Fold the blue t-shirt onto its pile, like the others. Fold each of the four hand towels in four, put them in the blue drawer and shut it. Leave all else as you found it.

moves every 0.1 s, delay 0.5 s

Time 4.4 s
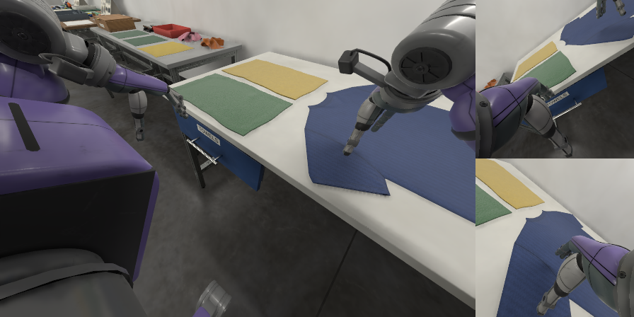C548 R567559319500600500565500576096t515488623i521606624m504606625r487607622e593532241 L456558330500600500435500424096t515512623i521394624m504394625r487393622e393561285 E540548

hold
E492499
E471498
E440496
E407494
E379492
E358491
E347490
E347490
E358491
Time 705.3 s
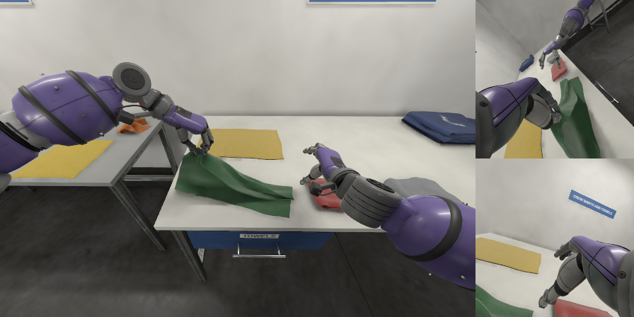C541 R554586342481580558529448581089t515497626i521600626m504601626r487599621e615566247 L473570344507600506401508492000t516458622i521442625m504444624r487448621e404538285 E500540

R497500498502504510500t500502500i500497500m500496500 L512470505499497498500
R496500498503505510500t500503500i500498500m500498500r500496500 L512470506499498498500
R496500498503505510500t500498499i500501499m500499500 L511470506499498498500
R497500498502504510500t500499500i500501500m500499500r500497500 L511471506499497498500
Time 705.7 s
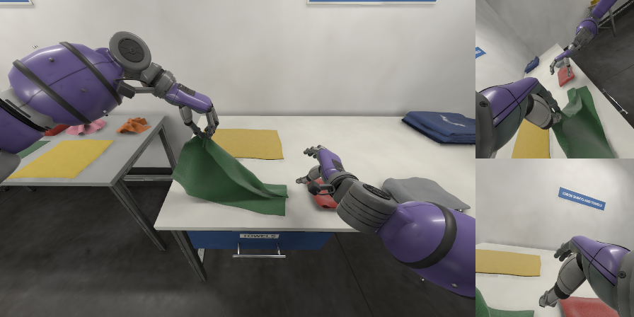C541 R553586341474574562542451576083t515498625i521596626m504597625r487596621e614570246 L478557347510599504401511489000t516457622i521442625m504444624r487448621e409532288 E500540

R496500498502504510500t500506500i500496500m500497500 L510472506500496498500
R497500498502505509500t500504500m500495500r500497500 L508475506501496497500
R496500498503505510500t500503500m500495500e494510499 L507475506501496497500m500505498
R496500498503505510500i500499500m500499500r500496500e494509498 L507476506501496497500e508485501
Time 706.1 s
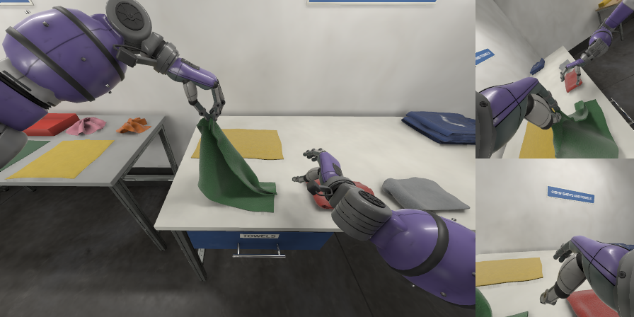C541 R551586341468567567554455571076t515502625i521593626m504594625r487592621e612574244 L483544349513599503402513485000t516457622i521442625m504444624r487448621e414526291 E500540

R496501498502504510500t500507500i500496500m500498500 L508475506501496497500
R497500499502504510500t500502500m500496500r500497500 L507475506502496497500
R497501499502505510500t500502500 L507476507502496497500
R496500498503505510500t500502500i500498500m500498500r500497500 L507475507501496497500t501487495
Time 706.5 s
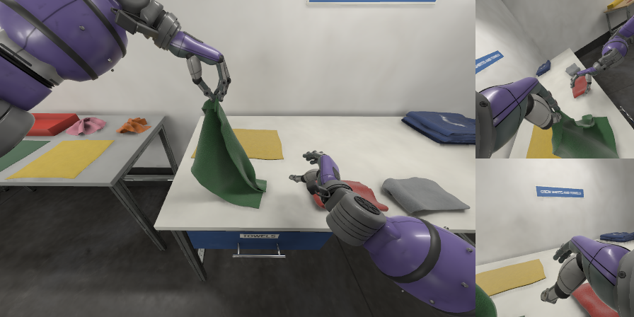C540 R549585340463560571565462566069t515506625i521589626m504590625r487589621e609578243 L487533352517599504404517480000t516457622i521442625m504443625r487448621e419521293 E500540

R496500498503505510500t500510499i500495499m500497499 L508475506501496497500
R496500498502505510500t500502500i500496500m500496500r500496500 L508475506501496497500
R496500498502504509500i500499500m500498500 L507476506501496497500r500501500
R496501498503504509500t500504499i500496500m500496500r500497500 L507476506501496497500
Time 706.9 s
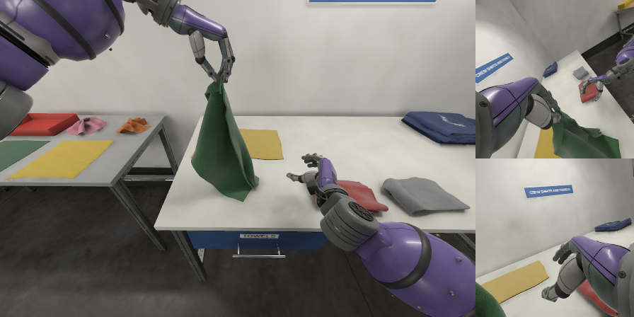C541 R548585340460553575573469561062t515509625i521586626m504587626r487586621e607581242 L490524354520598506405521475000t516457622i521442625m504443625r487448621e422516293 E500540

R496501499503505510500t500501500i500498500m500498500e489511498 L507475506502496497500
R496500499502505510500t500503500i500497500r500497500 L508476506502496497500
R496500498502505510500t500508499i500494499m500496499 L508475506501496497500
R496500498502505510500t500503500i500497500m500496500r500496500 L507476506501496497500
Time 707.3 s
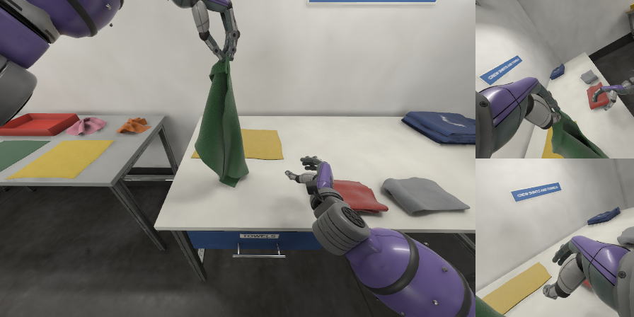C541 R546585339458543580582479554054t515513625i521582625m504582625r487582621e601588240 L494512357524597509408526469000t516457622i521442625m504443625r487448621e429509294 E500540

R496500498503504510500t500504499i500497500m500498500 L507475506501496497500
R496500498503504509500t500497501i500501501m500499501 L507477506501496497500
R497500499501503506500t500498500 L505485504
R499500500m500499500
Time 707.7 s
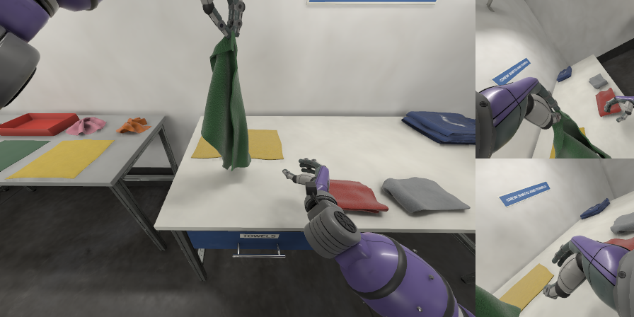C541 R544585338459534584588490547047t515516624i521578625m504580625r488579621e596593239 L497501360528595512412530465000t516457622i521442625m504443625r487448621e436503294 E500540

hold
hold
hold
hold
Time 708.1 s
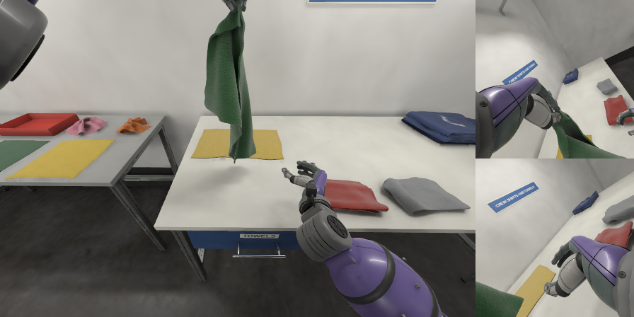C540 R543584338460526588591500542044t515518624i521576626m504577625r488577621e591597238 L500492362531594514415534461000t516457622i521442625m504443625r487448621e444497293 E500540

hold
hold
hold
hold
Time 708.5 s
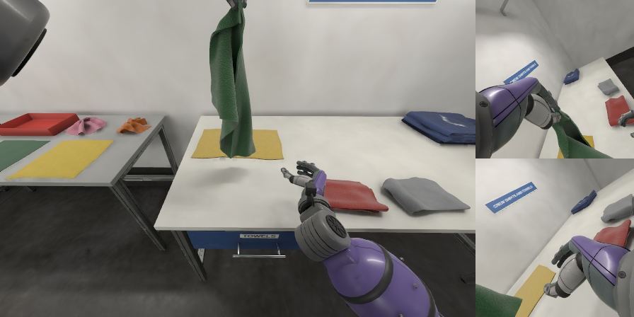C541 R543584338460526588591500542044t515517624i521576626m504576625r488577621e591597238 L500492363531594514415534461000t516457622i521442625m504443625r487448621e444497292 E500540

hold
hold
hold
hold
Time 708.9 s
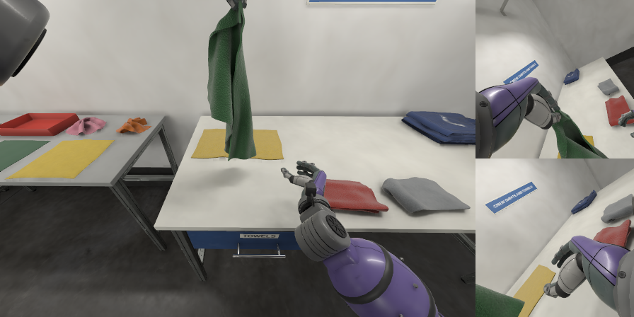C541 R543584338460526588591500542044t515517624i521576626m504576625r488577621e591597238 L500492363531594514415534461000t516457622i521442625m504443625r487448621e444497292 E500540

hold
hold
hold
hold
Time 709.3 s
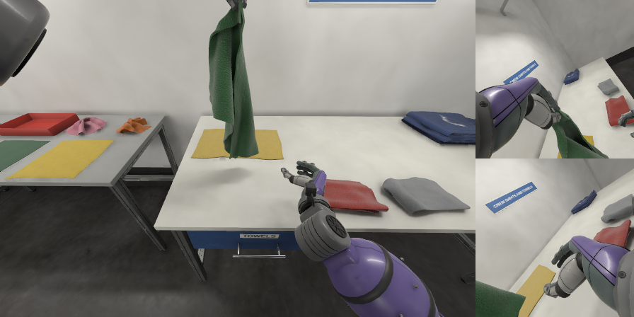C541 R543584338460526588591500542044t515517624i521576626m504576625r488577621e591597238 L500492363531594514415534461000t516457622i521442625m504443625r487448621e444497292 E500540

hold
hold
hold
hold
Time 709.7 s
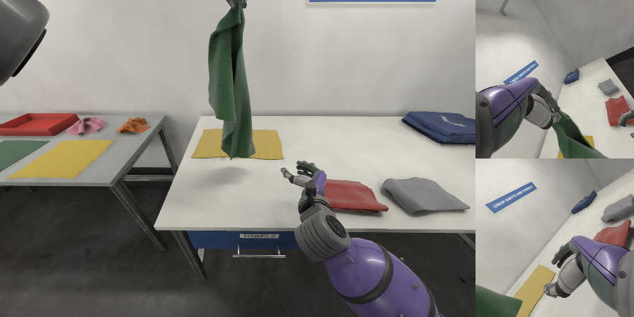C541 R543584338460526588591500542044t515517624i521576626m504576625r488577621e591597238 L500492363531594514415534461000t516457622i521442625m504443625r487448621e444497292 E500540

hold
hold
hold
hold
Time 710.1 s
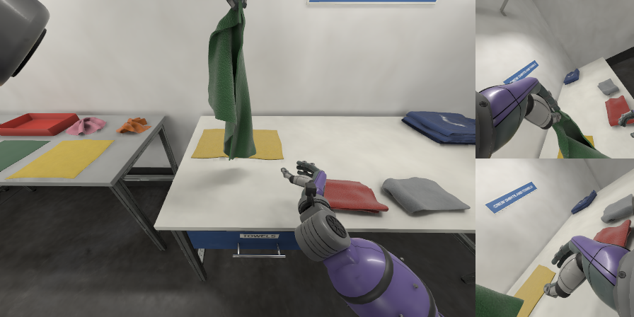C541 R543584338460526588591500542044t515517624i521576626m504576625r488577621e591597238 L500492363531594514415534461000t516457622i521442625m504443625r487448621e444497292 E500540

hold
hold
hold
hold
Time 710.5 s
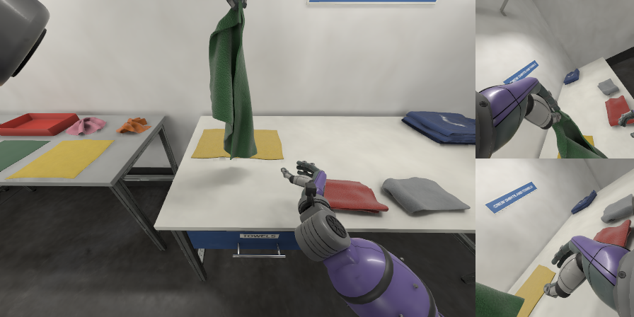C541 R543584338460526588591500542044t515517624i521576626m504576625r488577621e591597238 L500492363531594514415534461000t516457622i521442625m504443625r487448621e444497292 E500540

hold
hold
hold
hold
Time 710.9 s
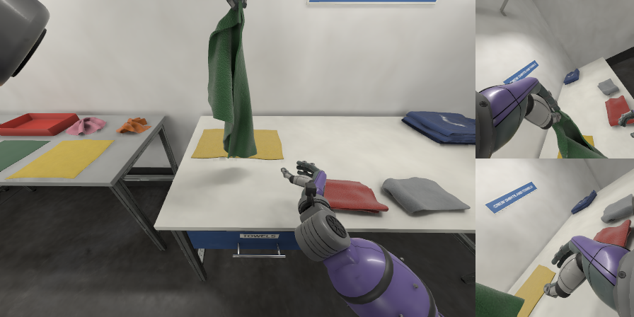C541 R543584338460526588591500542044t515517624i521576626m504576625r488577621e591597238 L500492363531594514415534461000t516457622i521442625m504443625r487448621e444497292 E500540

hold
hold
hold
hold
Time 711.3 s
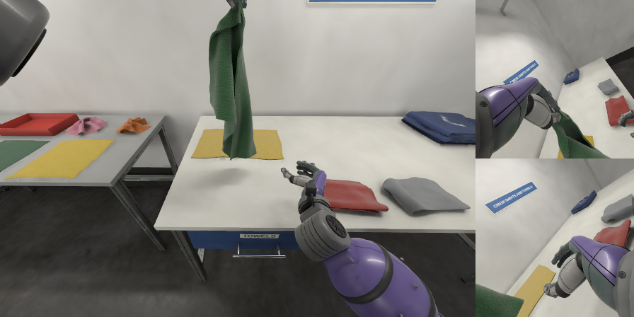C541 R543584338460526588591500542044t515517624i521576626m504576625r488577621e591597238 L500492363531594514415534461000t516457622i521442625m504443625r487448621e444497292 E500540

hold
hold
hold
R491501501500503500500
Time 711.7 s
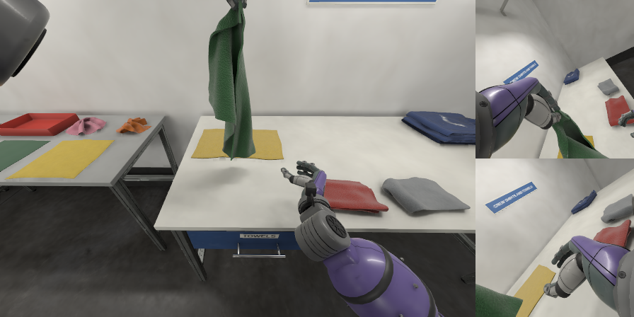C541 R543584338460526588591500542044t515517624i521576626m504576625r488577621e591597238 L500492363531594514415534461000t516457622i521442625m504443625r487448621e444497292 E500540

R481502501500506500500t500501500i500499499e474513511
R476502501501507500500m500499500
R477502502500507500500i500499500m499500500r500499500
R478502502500508500500m500499500
